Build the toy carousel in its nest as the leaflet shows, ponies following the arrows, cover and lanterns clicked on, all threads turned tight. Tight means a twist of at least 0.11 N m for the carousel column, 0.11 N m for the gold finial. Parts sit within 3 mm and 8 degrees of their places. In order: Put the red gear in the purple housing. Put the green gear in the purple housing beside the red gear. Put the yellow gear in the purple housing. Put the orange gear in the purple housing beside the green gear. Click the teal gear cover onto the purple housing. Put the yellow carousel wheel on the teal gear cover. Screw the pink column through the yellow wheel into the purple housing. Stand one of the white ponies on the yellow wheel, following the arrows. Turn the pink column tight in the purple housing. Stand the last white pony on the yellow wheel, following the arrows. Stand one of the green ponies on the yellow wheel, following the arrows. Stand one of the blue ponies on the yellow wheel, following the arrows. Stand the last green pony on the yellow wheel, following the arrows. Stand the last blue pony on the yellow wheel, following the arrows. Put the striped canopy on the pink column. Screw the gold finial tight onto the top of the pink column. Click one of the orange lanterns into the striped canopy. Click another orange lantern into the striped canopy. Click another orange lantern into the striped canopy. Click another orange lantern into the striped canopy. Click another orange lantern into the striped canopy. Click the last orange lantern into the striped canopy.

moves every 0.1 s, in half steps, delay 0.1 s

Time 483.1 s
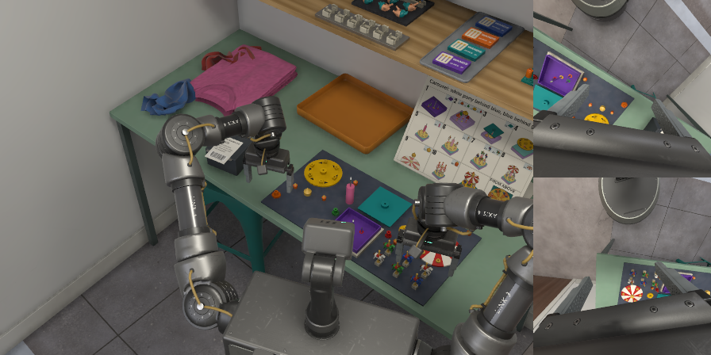C545 R584816486500600500407500537110e622724435 L493835574500600500407500537110e445755536

hold
B500500503
B500500510
B500500521
L497500500 B500500533
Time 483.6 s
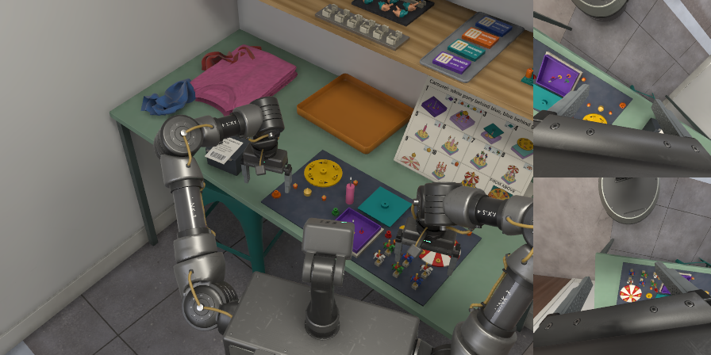C545 R583816487500600500406500535110e622724437 L491835573500600500406500535110e444755535

B500500543
R496500501 L494500499 B500500551
B500500560
B500500567
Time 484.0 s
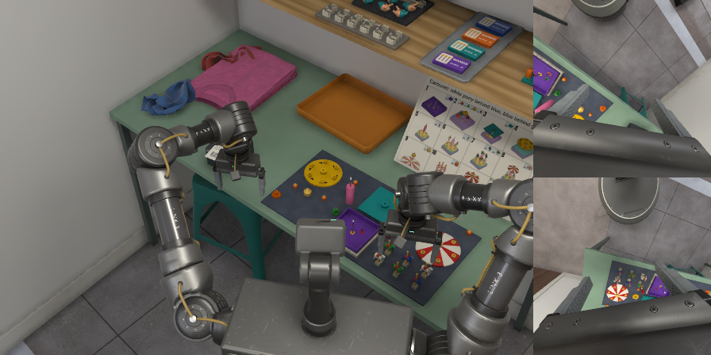C545 R573816495500600500403500523110e619724449 L470835568500600500403500523110e430755526

B500500573
L497500500 B500500578
B500500582
B500500583
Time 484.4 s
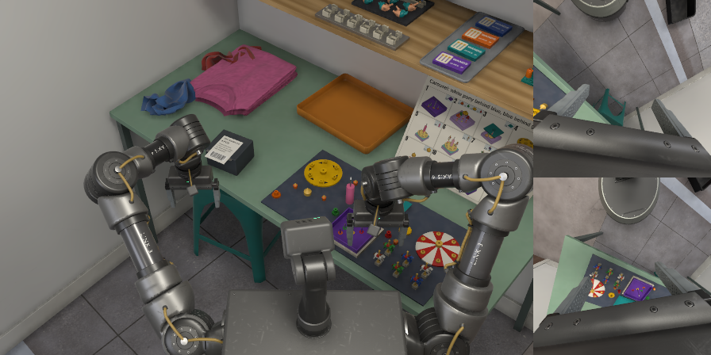C545 R555816506500600500400500501110e610724470 L438835555500600500400500501110e409755506

B500500583
R500498500 B500500581
B500500580
B500500575
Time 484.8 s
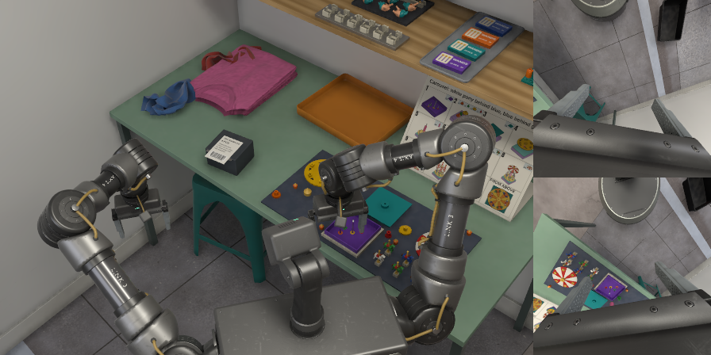C545 R532816512500600500403500477110e595724491 L407835532500600500403500477110e391755477

B500500570
B500500563
B500500556
L503498500 B500500547
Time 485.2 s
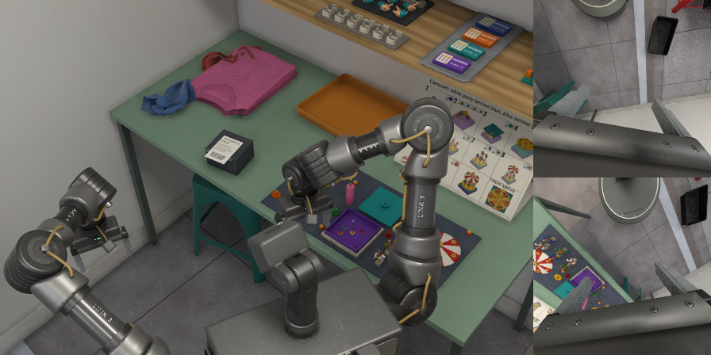C545 R513816514500600500409500459110e578724505 L387835509500600500409500459110e381755450

B500500537
R503500500 L504500502 B500500527
L502500503 B500500516
L504500505 B501500506
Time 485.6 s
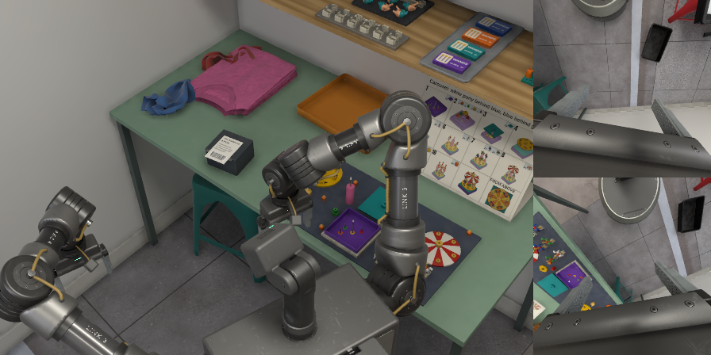C545 R503816513500600500414500450110e567724512 L378835495500600500414500450110e378755435

R503500500 B508500501
B520500499
B534500499
R495504509 B545500499
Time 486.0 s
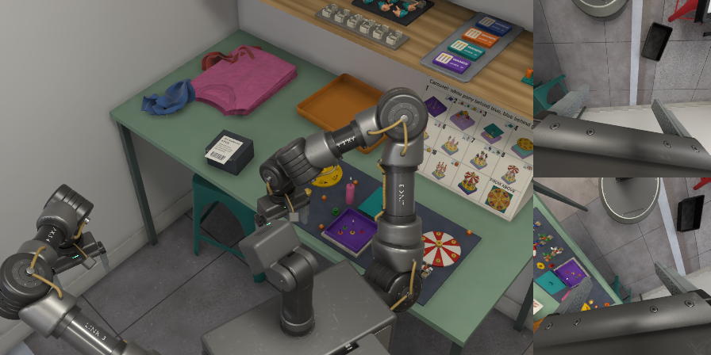C545 R501816516499600501414500449110e565724516 L376834499500600500414500449110e377755437

B554500500
B560500500
B566500500
B567500500
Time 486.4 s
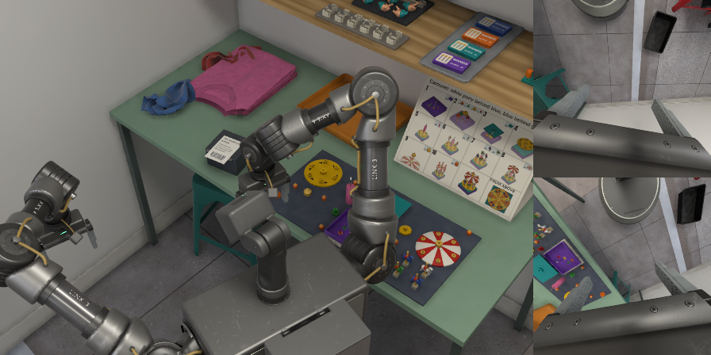C545 R489816537500600500414500449110e554724534 L364835520500600500414500449110e366755455

B565500500
B562500499
B555500499
B545500500
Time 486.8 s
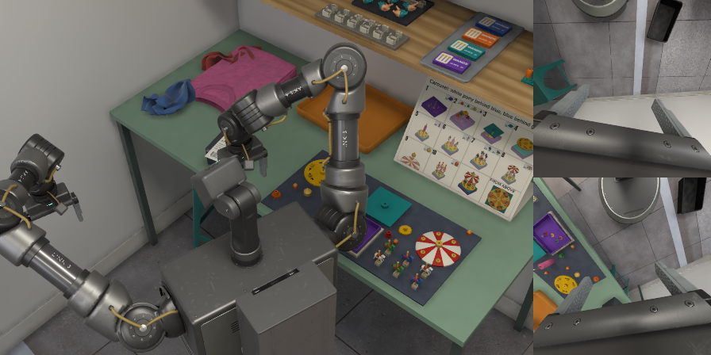C545 R475816561500600500414500449110e540724557 L350835543500600500414500449110e352755479

B533500500
B521500500
B509500499
B502500495
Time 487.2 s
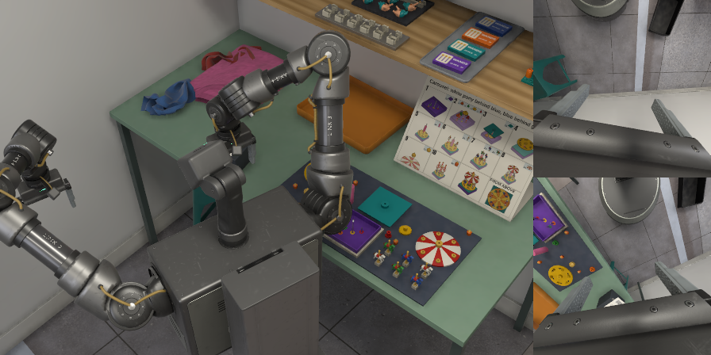C545 R469816572500600500414500449110e533724570 L344836554500600500414500449110e345755492

B499500488
B499500478
B500500469
R502502503 L501500504 B500500461
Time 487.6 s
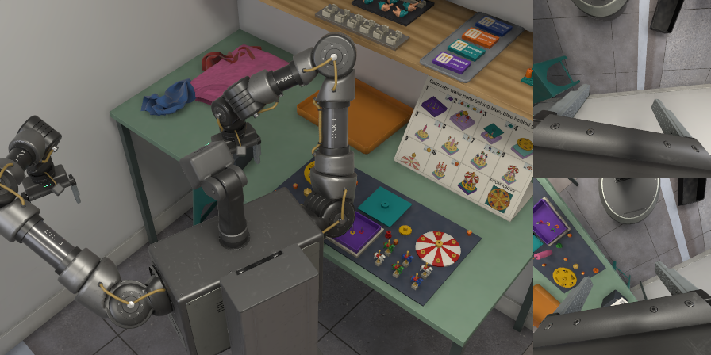C545 R473816571500600500412500453110e536724569 L348835559500600500412500453110e345755497

B500500453
L503498500 B500500446
B500500439
B500500433
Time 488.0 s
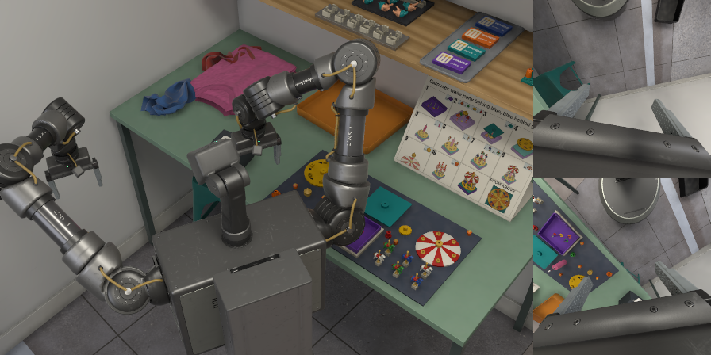C545 R487816572500600500406500466110e548724561 L361835578500600500406500466110e349755515

L501500502 B500500428
R502500499 B500500423
L503500500 B500500420
B500500416
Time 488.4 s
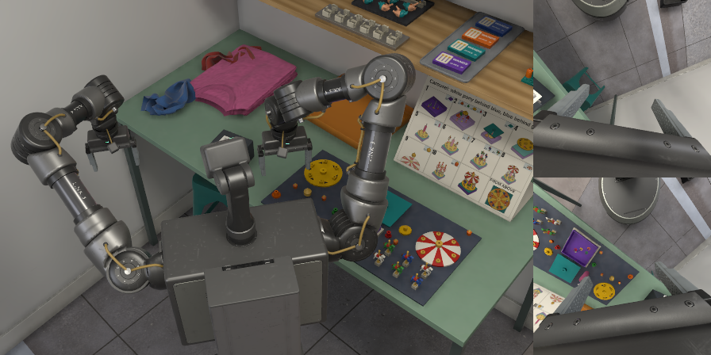C545 R508816568500600500401500487110e564724546 L386835601500600500401500487110e360755541

B500500415
B500500414
B500500415
B500500414
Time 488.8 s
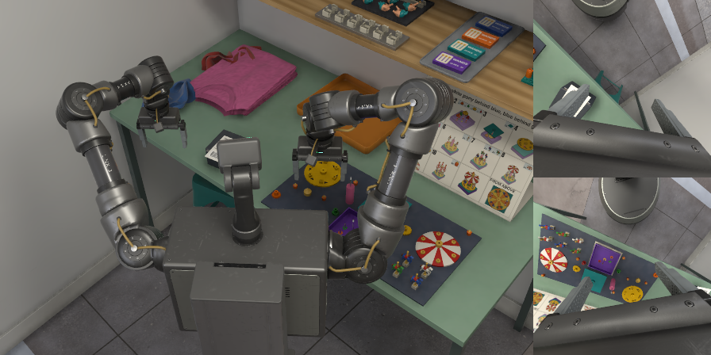C545 R530816559500600500401500512110e579724524 L420835621500600500401500511110e380755569

B500500417
B500500420
B500500423
B500500428
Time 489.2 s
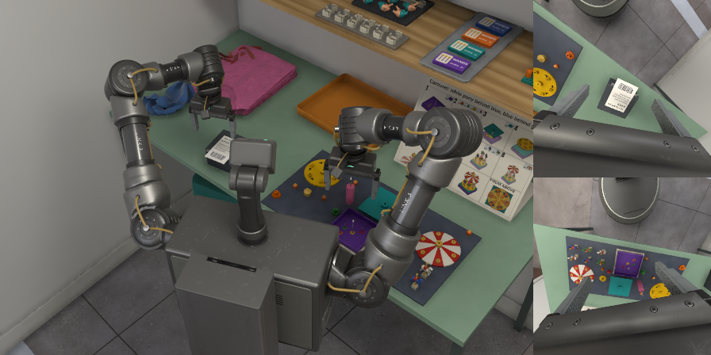C545 R548816545500600500406500535110e587724499 L456835631500600500406500535110e406755590

B500500433
B500500440
L497500500 B500500446
B500500454
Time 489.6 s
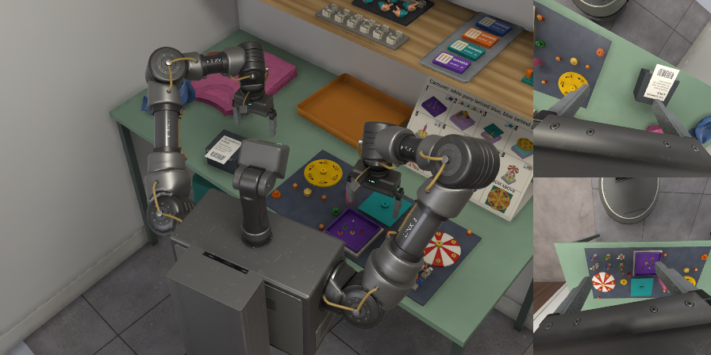C545 R560816531500600500414500552110e590724478 L486835633500600500414500552110e430755603

B500500462
B500500471
R498498501 L497500500 B500500479
B500500488
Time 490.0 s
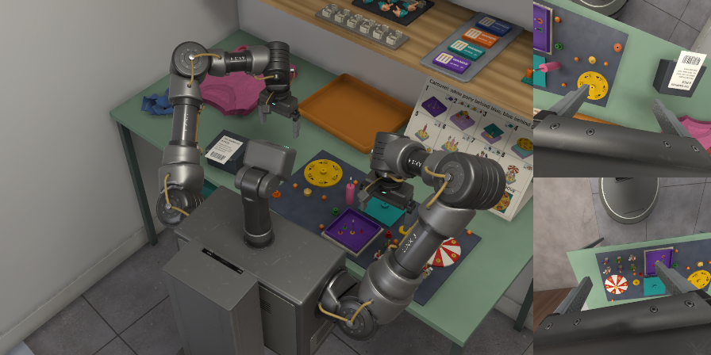C545 R566816523500600500420500560110e590724465 L502835632500600500420500560110e445755608

R497500502 L496500501
R498500501
hold
hold
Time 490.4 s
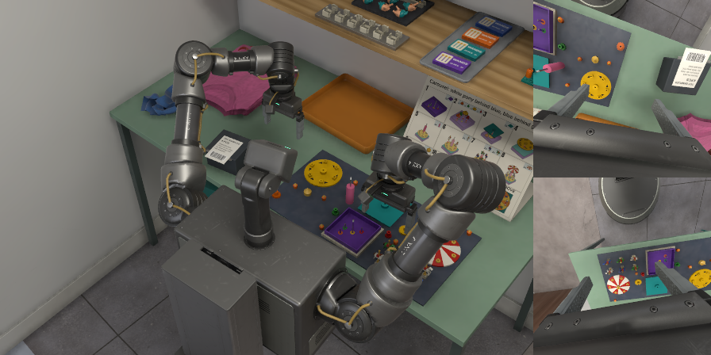C545 R566816522500600500421500562110e589724463 L504835632500600500421500562110e447755609

hold
R501508504500504500500
R503518513500512500460e517514525
R508536527500524500460e537532550
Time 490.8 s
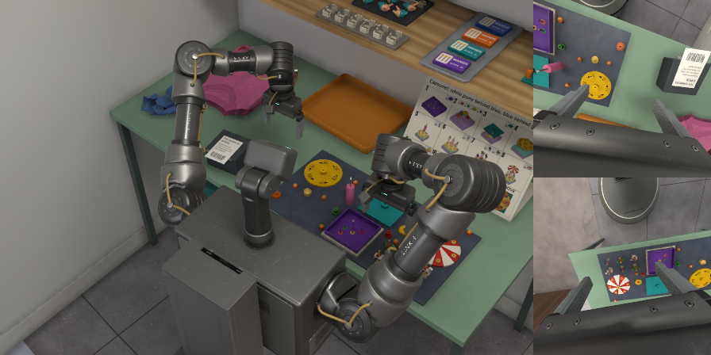C545 R566817522500600500422500563110e589724463 L504835632500600500421500561110e447755609

R514552540500534500460e540542567
R518574555500548500460e531548585
R518588565500560500460e519552595
R518600572502574499464e516560602
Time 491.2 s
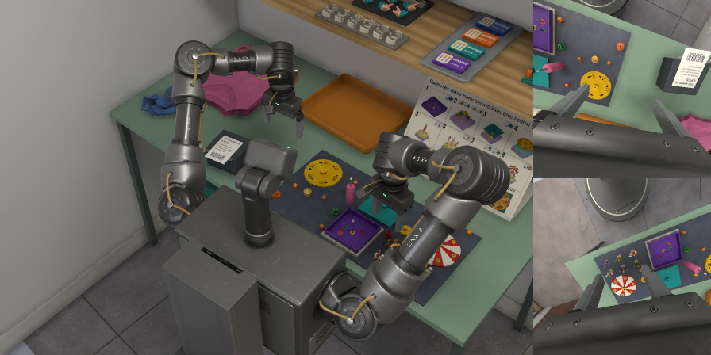C545 R569828531500600500441500581059e596731475 L504835632500600500421500561110e447755609

R519602576502584499500e515568603
R521604578502592499500e514576599
R522606577500596500500e513584594
R522606577502596499500e510588587
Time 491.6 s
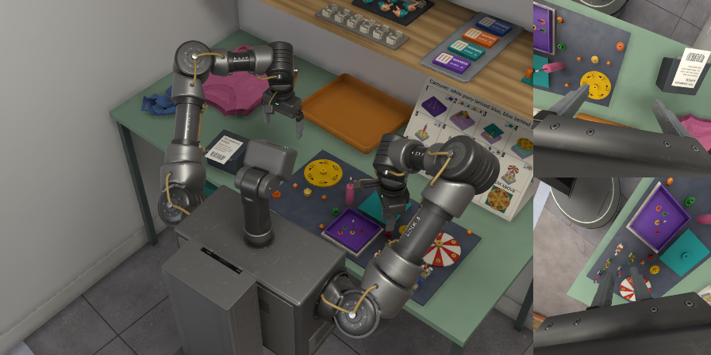C545 R573848545500600499494501600030e599744495 L504835632500600500421500561110e447755609

R522602574502592499500e508590578
R519592569502582499500e504586566
R517582560502572499500e500578556
R514566550502560499500
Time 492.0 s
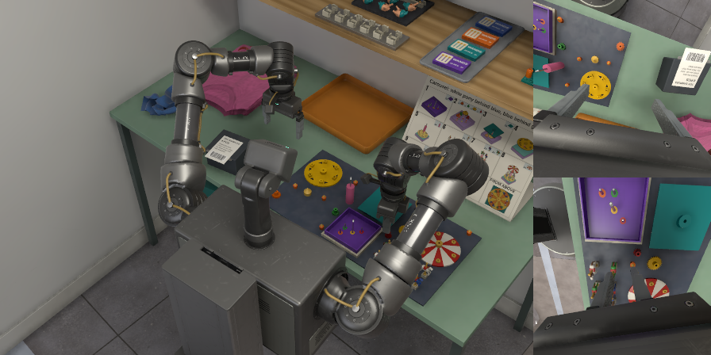C545 R577867559500600499550501587030e600761511 L504835632500600500421500561110e447755609

R511552540502546499500
R508534527502532499500
R505522516502520499500
hold
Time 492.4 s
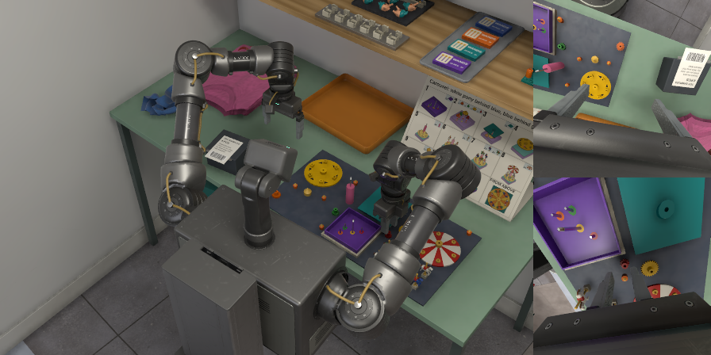C545 R579876566500600499572501569030e599772518 L504835632500600500421500561110e447755609

hold
R500500500
hold
R500500500
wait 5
R502498499
hold
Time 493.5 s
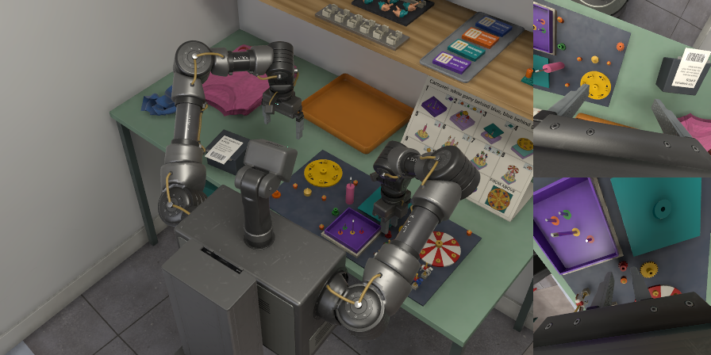C545 R579877567500600500574500567030e599773519 L504835632500600500421500561110e447755609

hold
hold
R500508500
R501518502
R501530502
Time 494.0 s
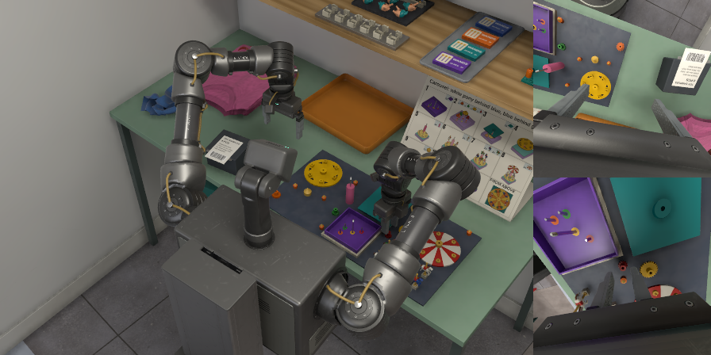C545 R579877567500600500574500567030e600774519 L504835632500600500421500561110e447755609

R501536502e508534507
R500532500e511536504
R500522500e511530501
R500510500
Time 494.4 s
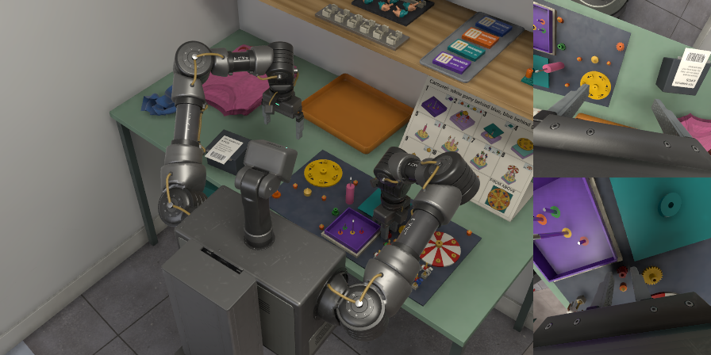C545 R579884567500600499574500567030e601779520 L504835632500600500421500561110e447755609

hold
hold
R500500500500500500478
hold
hold
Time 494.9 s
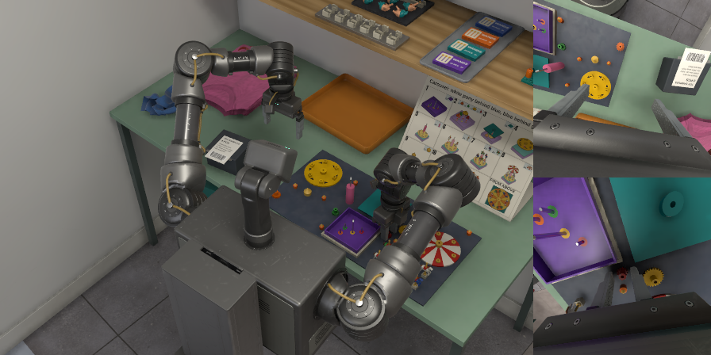C545 R579885567500600500574500567030e601781520 L504835632500600500421500561110e447755609

hold
hold
hold
R500500500500500500496
R500500500500500500504
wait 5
R499490498
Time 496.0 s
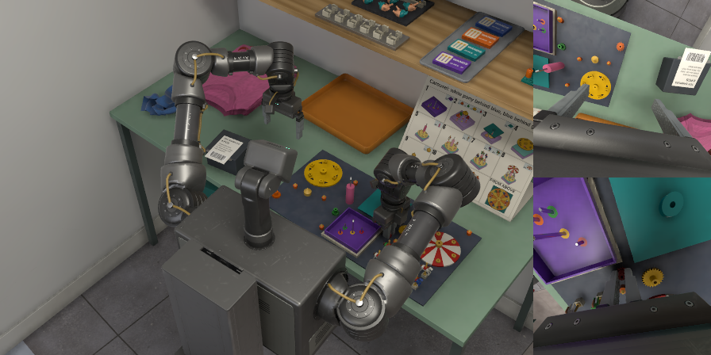C545 R579885567500600500574500567011e601781520 L504835632500600500421500561110e447755609

R499478498
R496456501
R490440503
R475438507
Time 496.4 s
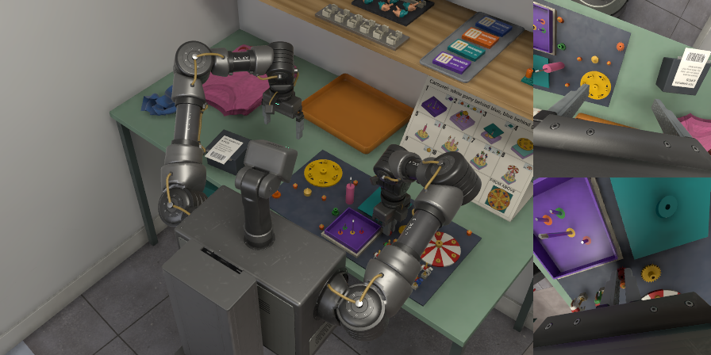C545 R579880567500600500574500567011e601779519 L504835632500600500421500561110e447755609

R458452508500500500500
R439480513500496500500
R431506516500488500500
R434524514500470500500
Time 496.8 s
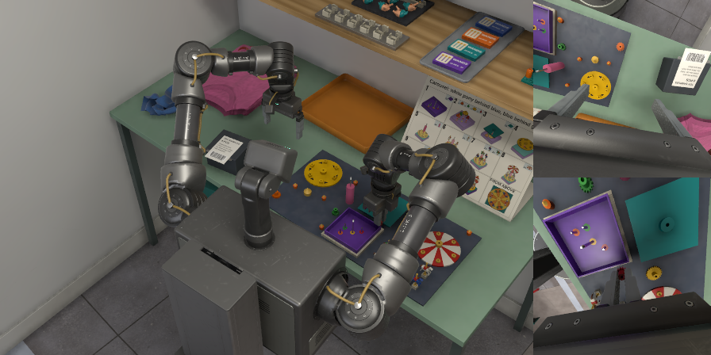C545 R570872569500600500573500568011e597773520 L504835632500600500421500561110e447755609

R447526511500456500500
R465522507501454502500
R478514505501462502500
R490506503500478500500
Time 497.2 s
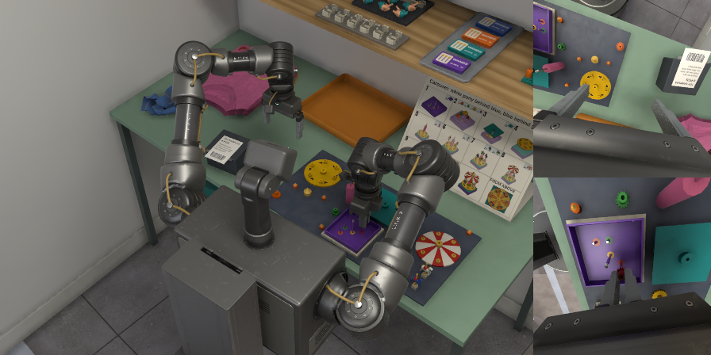C545 R561877571500600500553500585011e590775526 L504835632500600500421500561110e447755609

R496502501
hold
hold
hold
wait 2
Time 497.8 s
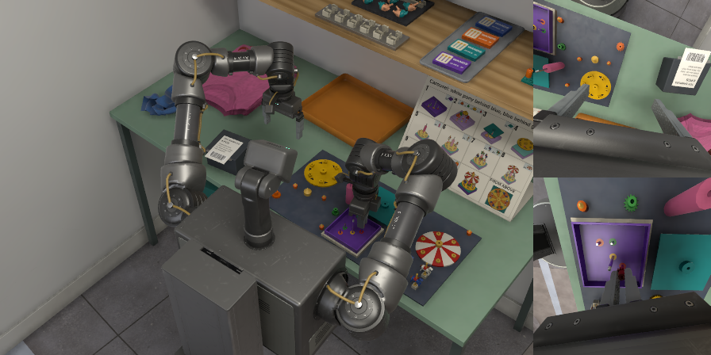C545 R560877571501600500547500588011e588775527 L504835632500600500421500561110e447755609

R500508500
R502516499
R502524499
R503526500
R500526500
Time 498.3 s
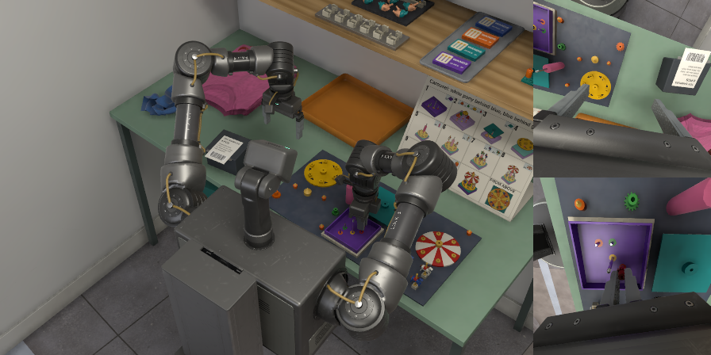C545 R560880571500600500547500588011e589777527 L504835632500600500421500561110e447755609

R500522500
R500514500
hold
hold
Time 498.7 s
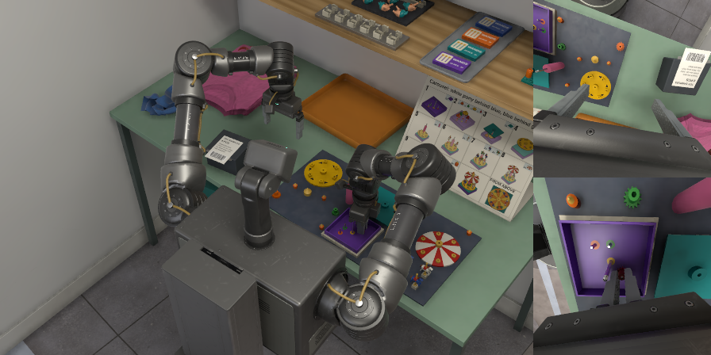C545 R560884571501600500547500588011e589780528 L504835632500600500421500561110e447755609

hold
R500502500500500500510
R500502500500500500507
hold
hold
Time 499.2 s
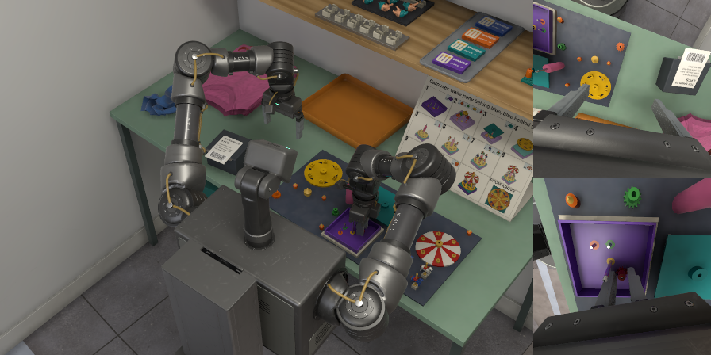C545 R560885571501600500547500588021e589780528 L504835632500600500421500561110e447755609

hold
hold
hold
hold
hold
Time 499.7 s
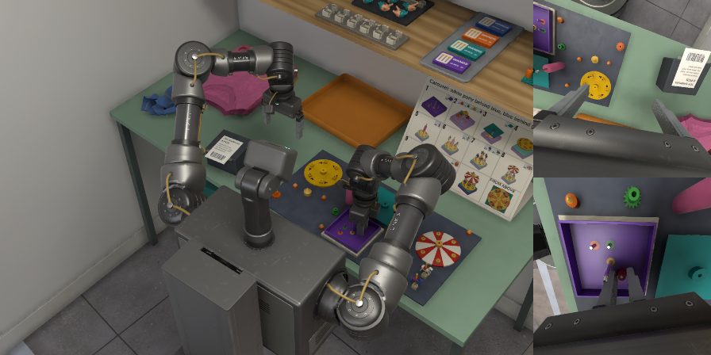C545 R560885571501600500547500588018e589780528 L504835632500600500421500561110e447755609

hold
R500488497 L505506493500506500500
R503472498 L513514484500514500460
R519450498 L526530469500530500460
R542434495e518446468 L539544456500544500460
R578428489 L555560441500562500500
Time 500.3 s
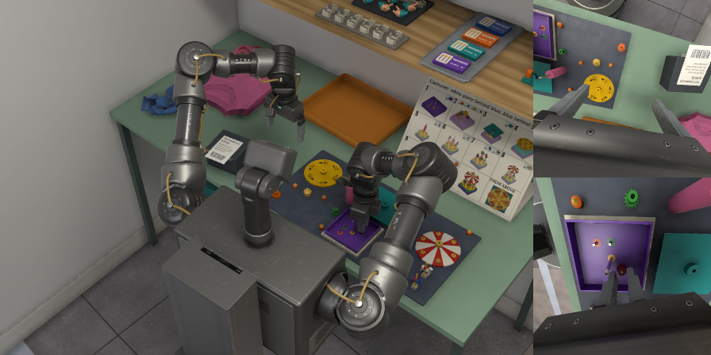C545 R561880571501600500547500588018e590777527 L506838629500600500427500568110e448756609

R609432486 L568572428500576500500
R627436484 L575580421500590500500e576524499
R630438484 L575582418500600500500e585524492
R623440485e548478444 L574582419499606498460e591528487
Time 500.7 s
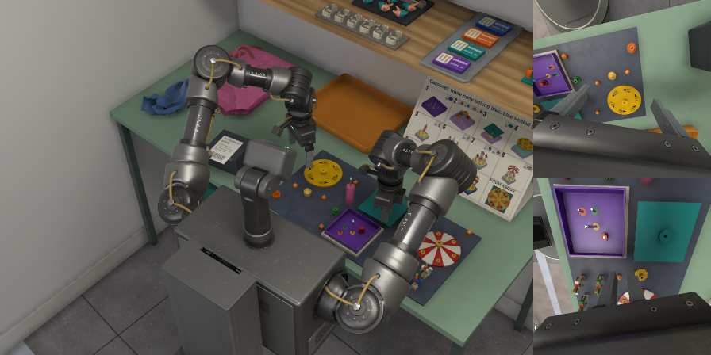C545 R579867569500600500547500588018e598767516 L518851616499600500467500595099e460761610

R610446485e540488453 L572580420499606498460e593534483
R593456488500500500500e531494465 L569574426499598498460e590534478
R575466492e521500476 L561568432500588500500e584532474
R551476493e514504486 L551554445502574499500e568528477
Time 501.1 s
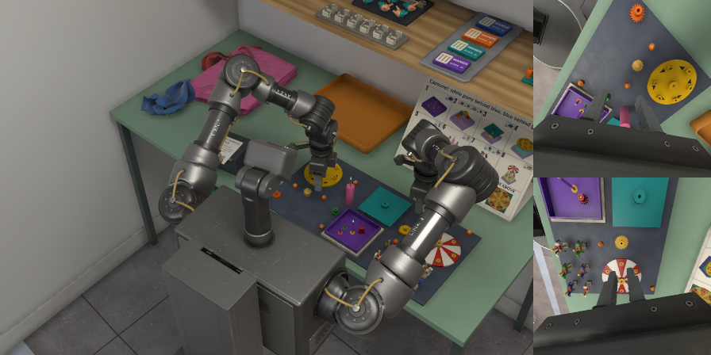C545 R601856566500600500547500588018e606763507 L532867601499600500536500593041e478767607

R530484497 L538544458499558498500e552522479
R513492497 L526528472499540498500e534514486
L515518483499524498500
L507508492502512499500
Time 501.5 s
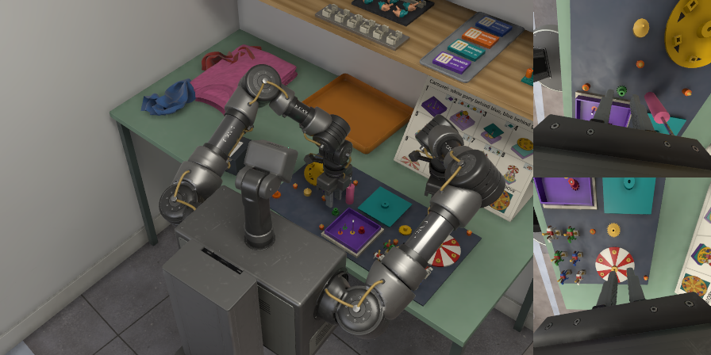C545 R609852565500600500547500588018e608764505 L540876592500600500571501571030e490771603

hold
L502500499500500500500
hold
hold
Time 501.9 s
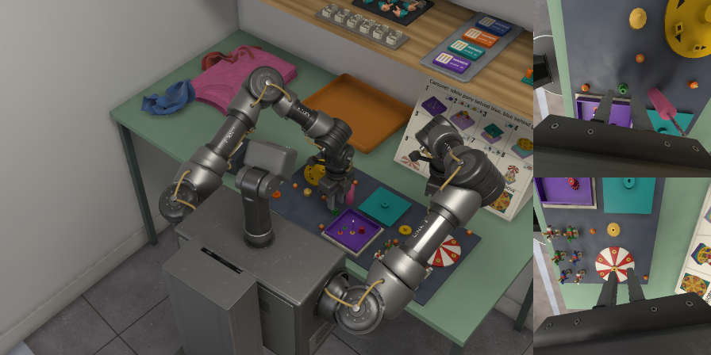C545 R609852565500600500547500588018e608764505 L541877591500600500574500567030e491772602

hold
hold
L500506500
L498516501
